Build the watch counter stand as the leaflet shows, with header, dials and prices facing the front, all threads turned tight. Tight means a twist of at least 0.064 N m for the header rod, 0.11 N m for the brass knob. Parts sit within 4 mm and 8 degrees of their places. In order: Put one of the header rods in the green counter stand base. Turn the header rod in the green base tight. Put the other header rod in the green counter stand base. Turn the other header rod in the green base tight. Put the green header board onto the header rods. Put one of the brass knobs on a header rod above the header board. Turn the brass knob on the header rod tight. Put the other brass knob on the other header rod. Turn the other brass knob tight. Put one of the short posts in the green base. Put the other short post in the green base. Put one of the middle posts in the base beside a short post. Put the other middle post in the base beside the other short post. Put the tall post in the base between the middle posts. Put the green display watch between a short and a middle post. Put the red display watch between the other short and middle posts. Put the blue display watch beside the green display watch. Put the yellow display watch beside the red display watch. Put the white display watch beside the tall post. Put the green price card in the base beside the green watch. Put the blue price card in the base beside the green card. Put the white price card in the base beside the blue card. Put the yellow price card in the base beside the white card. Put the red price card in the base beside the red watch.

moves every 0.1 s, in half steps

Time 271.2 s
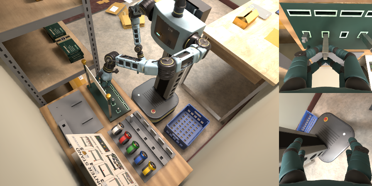C558 R542829518534579449411545511112t519434631i519566631m481566631r481434631e511718579 L461734406466591475559500419008t519512630i519488630m481496628r481506628e551669395

L502500500
L502502500502500500500
L502506499t499482492
L502510499
L502514499501500502500
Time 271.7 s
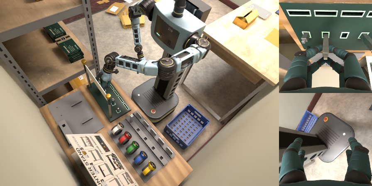C558 R542829518534579449411545511112t519434631i519566631m481566631r481434631e511718579 L460735406466591476559501419008t518512630i519488630m481496628r481506628e551670395

L502512500
L504510501
L502510499
hold
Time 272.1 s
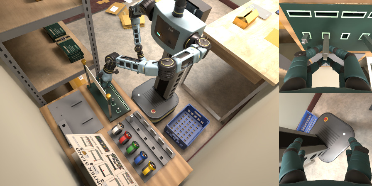C558 R542829518534579449411545511112t519434631i519566631m481566631r481434631e511718579 L461736406465591476559502419007t518512630i519489630m481496628r481506628e551671394

hold
L502504499
L502500499
L502494499
L502488499
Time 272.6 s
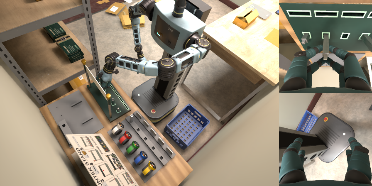C558 R542829518534579449411545511112t519434631i519566631m481566631r481434631e511718579 L461736406465591476559502419008t518512630i519489630m481496628r481506628e551671394

hold
hold
Lt501482491m500522485
hold
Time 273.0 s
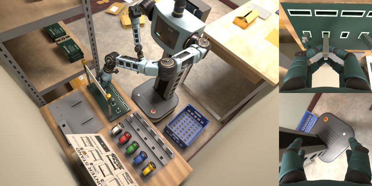C558 R542829518534579449411545511112t519434631i519566631m481566631r481434631e511718579 L461735406465591476559502419008t518513630i519489630m481496628r481506628e551670394

L502498499
hold
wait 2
L504500501500498498500
L504504501499498498500
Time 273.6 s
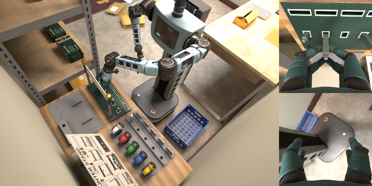C558 R542829518534579449411545511112t519434631i519566631m481566631r481434631e511718579 L460735406465591476559502419008t519513630i519489630m481496628r481506628e551670394

L504508501499498496500
L504512501
L502512500
L502510500
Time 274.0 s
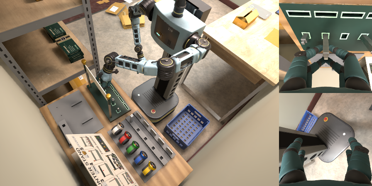C558 R542829518534579449411545511112t519434631i519566631m481566631r481434631e511718579 L461736406467591476560500420008t519513630i519489630m481496628r481506628e550671395

L502506499
hold
hold
hold
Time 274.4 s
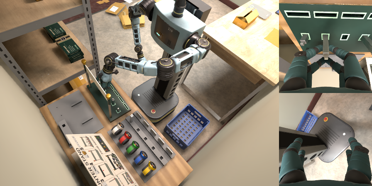C558 R542829518534579449411545511112t519434631i519566631m481566631r481434631e511718579 L461737406467591476560500420008t519513630i519489630m481496628r481506628e550671395

L504506501
L502510500t500486494i500523488m500518490r500482490
L502512500t500495498i500508497m500506497r500494497
L502510499t500501500i500499500m500499500r500501500
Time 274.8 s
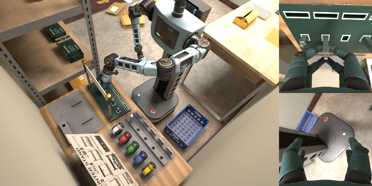C558 R542829518534579449411545511112t519434631i519566631m481566631r481434631e511718579 L460739406467591476560500420009t519513630i519488630m481495628r481506628e550672395

Lt500503500i500497500m500497500r500503500
L504500499t500505500i500496500m500495500r500505500
L504484499t500508500i500493500m500489501r500509501
L504460501t500505501i500493501m500489502r500510502
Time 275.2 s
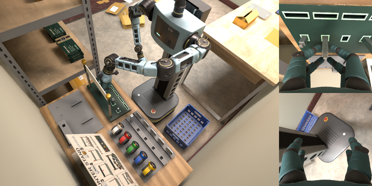C558 R542829518534579449411545511112t519434631i519566631m481566631r481434631e511718579 L461739406467591476560500420019t519519630i519483630m481489629r481512629e550672395

L502420499i500496501m500491502r500508502e502456499
L505386497m500494501r500505501
L518374486m500496501r500503501
L536384472i500499500r500503501
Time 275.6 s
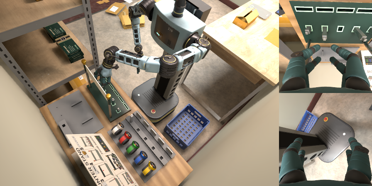C558 R542829518534579449411545511112t519434631i519566631m481566631r481434631e511718579 L461724405467591476560500420026t519521631i519479631m481480631r481519630e552665394

L565418446500498500500
L589454424m500499500e584470430
L611488404500496500500e607484420
L624508393500496500500e623496420
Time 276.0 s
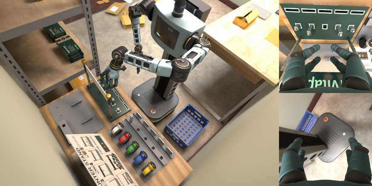C558 R542829518534579449411545511112t519434631i519566631m481566631r481434631e511718579 L475714393467591475561500421026t519521631i519479631m481479631r481521631e564659384

L632520387500496500500e635510425
L634522385500496500500e640514436
L636524386e643518450
L634526387499496498500e641520464
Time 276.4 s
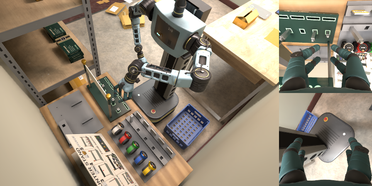C558 R542829518534579449411545511112t519434631i519566631m481566631r481434631e511718579 L495718374466591474562501422026t519521631i519479631m481479631r481521631e586660373

L622530395499496498500e628524477
L605534405e604526487
L575540424500496498500e574524494
L545544443
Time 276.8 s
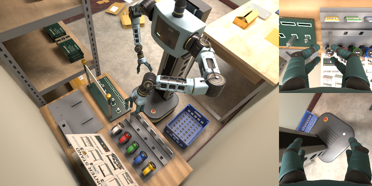C558 R542829518534579449411545511112t519434631i519566631m481566631r481434631e511718579 L511723360467591474563500423026t519521631i519479631m481479631r481521631e604664370

L521540464
L505530481
L500518492
hold
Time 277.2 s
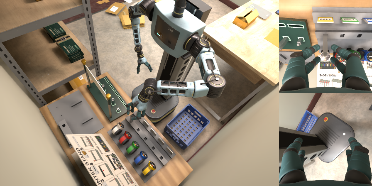C558 R542829518534579449411545511112t519434631i519566631m481566631r481434631e511718579 L512728356468591474564500423026t519521631i519479631m481479631r481521631e606667369

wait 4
L501498502
L499498504
hold
hold
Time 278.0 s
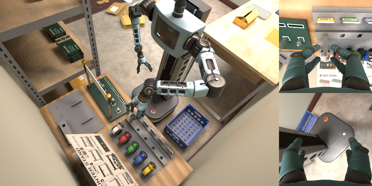C558 R542829518534579449411545511112t519434631i519566631m481566631r481434631e511718579 L512728356468591473564500423026t519521631i519479631m481479631r481521631e605667369

hold
hold
L499508498t500497499i500503499m500503499r500496499
L495520495t500493498i500510497m500509497r500490497
L488540489t500498499i500503499m500503499r500496499
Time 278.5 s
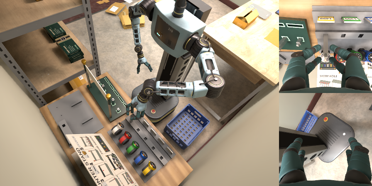C558 R542829518534579449411545511112t519434631i519566631m481566631r481434631e511718579 L511730355468591473564500423017t519517630i519484630m481483629r481516630e604667369

L483556485500500502500t500495499i500508498m500508498r500492498
L483556485t500503502i500497502m500497502r500504502
L486546488t500503501
L494526492
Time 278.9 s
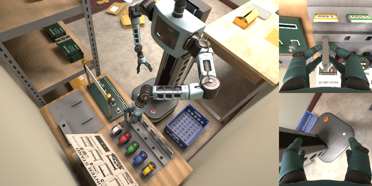C558 R542829518534579449411545511112t519434631i519566631m481566631r481434631e511718579 L508738353468591473564500423020t519519631i519483631m481483631r481518631e601670369

L497512497
Lr500501500
Li500499500
hold
Lt500496500i500506500m500505500r500494500
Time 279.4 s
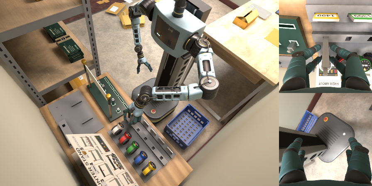C558 R542829518534579449411545511112t519434631i519566631m481566631r481434631e511718579 L508739353467591473564500423022t519519631i519481631m481481631r481519631e600671369

Li500506500
Lt500496500i500506500m500505500r500494500
Lt500495500i500505500m500505500r500495500
L502500500
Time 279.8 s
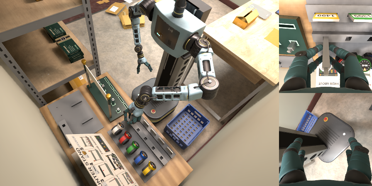C558 R542829518534579449411545511112t519434631i519566631m481566631r481434631e511718579 L508739353467591473564500423011t519514631i519487632m481488631r481512631e600671369

Lt500497499i500508497m500506498r500493497
Lt500489495i500520490m500517492r500482491
Lt500483491i500529483m500524485r500475485
Lt500485492i500525486m500518489r500482489
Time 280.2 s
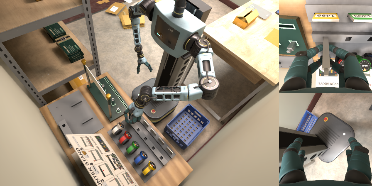C558 R542829518534579449411545511112t519434631i519566631m481566631r481434631e511718579 L508740353467591473564500423008t519513630i519489631m481494628r481505628e600671369

Lt500485493i500525487m500518490r500482490
Lt500484493i500527485m500519489r500481489
Lt499482492i500529483m500522487r500479487
Lr500478487
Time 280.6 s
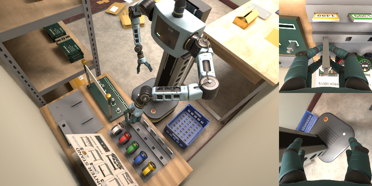C558 R542829518534579449411545511112t519434631i519566631m481566631r481434631e511718579 L508740353467591473564501423008t519513630i519489631m481494629r481505628e600671369

hold
Lm500521487r500479487
L501494502
L501490502t500483492i500528484m500521488r500480488
L502478500
